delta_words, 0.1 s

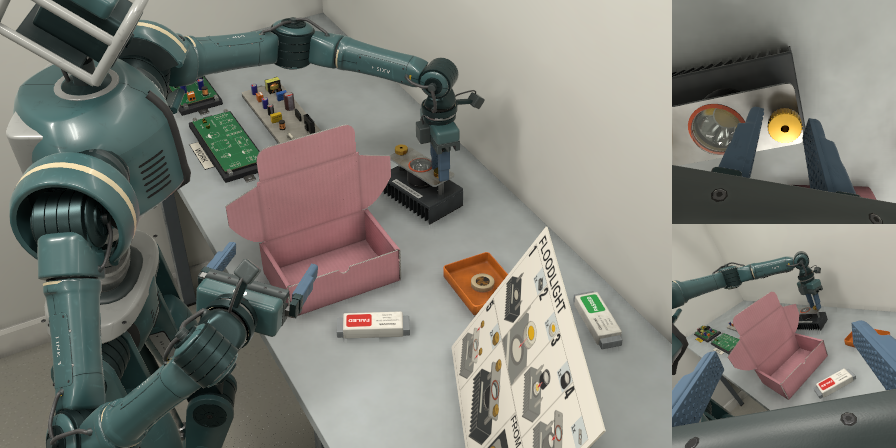R -149 874 1043, 31 12 94, 94 12 -33, 110. L 134 1160 1653, 1 100 -2, 23 -2 -97, 35. Base. Camera 1267, -4 61 79, 100 7 0

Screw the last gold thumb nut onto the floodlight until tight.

R right 0 L right 0 ccw 27 tipleft 1 B500500500
